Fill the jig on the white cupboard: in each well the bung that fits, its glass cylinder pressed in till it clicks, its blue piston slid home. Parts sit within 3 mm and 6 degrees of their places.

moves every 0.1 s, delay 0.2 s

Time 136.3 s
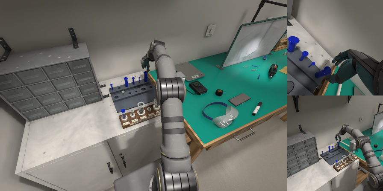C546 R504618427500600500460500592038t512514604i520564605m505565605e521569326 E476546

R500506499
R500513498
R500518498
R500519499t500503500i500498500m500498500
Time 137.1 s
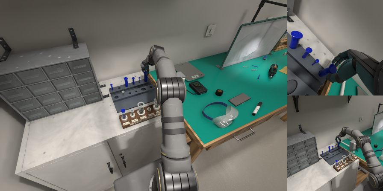C546 R503624426500600500460500592033t512516604i520562605m505563605e521568325 E476546

Rt500503500i500496500m500496500
Rt500503500i500496500m501496500
Rt500503500i500496500m501496500
R500498500t500503500i500495500m500496500
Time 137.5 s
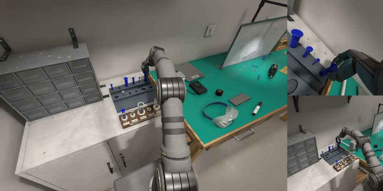C546 R503625426500600500460500592023t513521604i520556605m505557605e521569326 E476546

R500493500t500499500i500495500m500495500
R500484500t500501500i500499500m499500500
R501468500501500501500t501507499i500499499m500499499
R500454497t501510498i500498499m500499499
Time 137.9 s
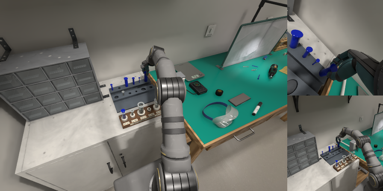C546 R503625426500600500460500592019t512521604i520553606m506554605e521568326 E476546

R499445486m500497499
R498445472501500500500i499495499m500495499
R496452457
R495460447m500495498
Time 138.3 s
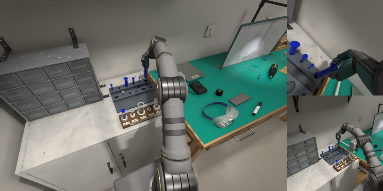C546 R503610424500600501460499592017t513524604i520553605m505554605e521566323 E476546

R494469441500500500500
R494476438
R494481435500500500500
R494485434
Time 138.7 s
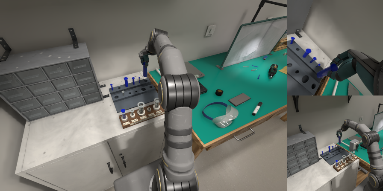C546 R502597407500600502460498592017t513523604i520552605m506553605e521552308 E476546

R494489433500500500500
R494493433500500500500
R493498433500500500500
R493503434
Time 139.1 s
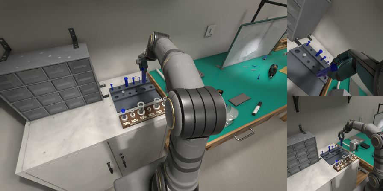C546 R500592386500600503460497592017t513523604i520552605m506553605e522543287 E476546

R494511440500500500500
R495517448
R497519464
R498518479500500500500
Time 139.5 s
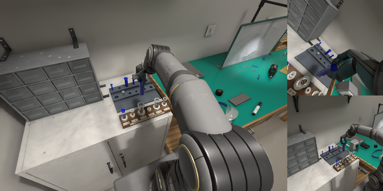C546 R498593364499600504460496592017t513523604i520552605m506553605e525542265 E476546

R499512492
hold
hold
hold
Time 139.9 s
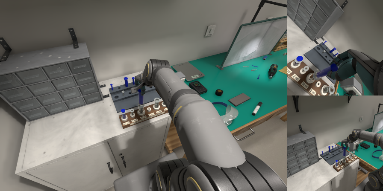C546 R497599357499600505461495592017t513523604i520552605m506553605e527544256 E476546

hold
hold
R501500502
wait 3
R499502502
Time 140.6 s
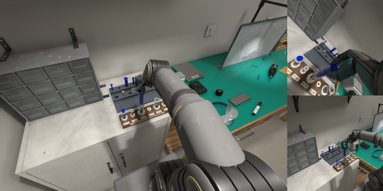C546 R497599357499600505460496592017t513523604i520552605m506553605e527544256 E476546

R499504503
R499506503
R499506502
R500506501
R500507501
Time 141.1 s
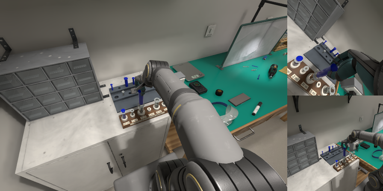C546 R497600358499600505460495592017t513523604i520552605m506553605e527544257 E476546

R500509501
R500510501
hold
hold
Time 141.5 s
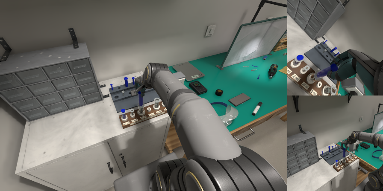C546 R497603358499600505460495592017t513523604i520552605m506553605e527544258 E476546

R500503501
hold
hold
hold
R501508501t500512497i499494498m500495498
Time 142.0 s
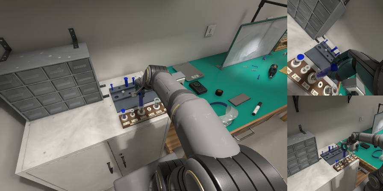C546 R496604358499600505460495592017t513523604i520552605m506553605e527544258 E476546

R501514501t500513497
R500521501i499493498m499494498
R500525501t501513497
R500528501
R500528501
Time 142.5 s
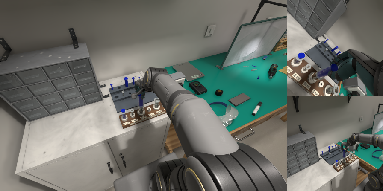C546 R497607358499600505460495592016t512524604i520551605m506553605e527543259 E476546

R500525501
R501522501t501510497i499496498m500495498
R501515501t500504499i500499499m500498499
R501510501t500499500i500501500m500501500
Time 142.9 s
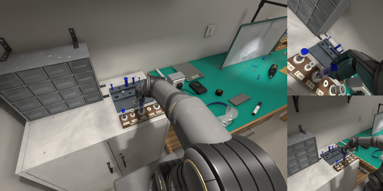C546 R496615358499600505460495592016t512524604i520551605m505553605e526543262 E476546

Ri500501500m500502500
Rt500499500i500502500m500502500
Rt500498500i500503500m500503500
Rt500494500i500508500m500506500
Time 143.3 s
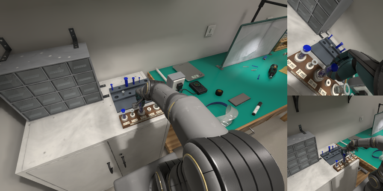C546 R497619358499600505460495592019t512522604i520552605m505554605e527543263 E476546

Rt500490500i500511500m500509500
R500500501t500493500
Rt500497500
hold
